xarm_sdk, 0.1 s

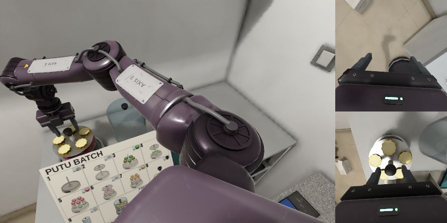R 634 -300 216, 0 0 -100, -64 -77 0, 60. L 557 264 84, 10 0 -99, 0 -100 0, 110. Base. Head -66 45. Camera 90 -75 748, 28 -65 -70, -92 -40 0
right.set_servo_cartesian([634.5, -299.9, 215.5, 179.8, -0.2, -39.8])
right.set_gripper_position(461)
left.set_servo_cartesian([556.6, 263.7, 83.8, 180.0, -6.0, 0.0])
left.set_gripper_position(850)
base.move(0.0, 0.0, 0.0)
head.move(-66.3, 44.7)

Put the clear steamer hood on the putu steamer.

right.set_servo_cartesian([635.1, -299.1, 217.9, 179.8, -0.1, -39.6])
left.set_servo_cartesian([557.0, 264.2, 83.7, 180.0, -6.0, 0.0])
base.move(0.0, 0.1, 0.0)
